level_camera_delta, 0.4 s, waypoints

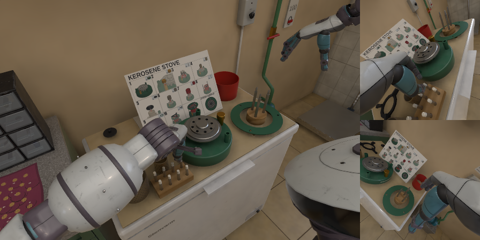R 441 397 753, 1 100 -1, -75 1 66, 119, tips 21 -14 152, 30 130 154, 6 130 155. L -33 601 502, 1 100 9, -16 9 -98, 7, tips 22 -38 153, 24 -78 155, 8 -54 93. Camera 720, -4 66 75, 100 5 0

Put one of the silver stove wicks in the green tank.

R500500500t500500500i500500500 L500529500499500500500t500500500i500500500m500500500
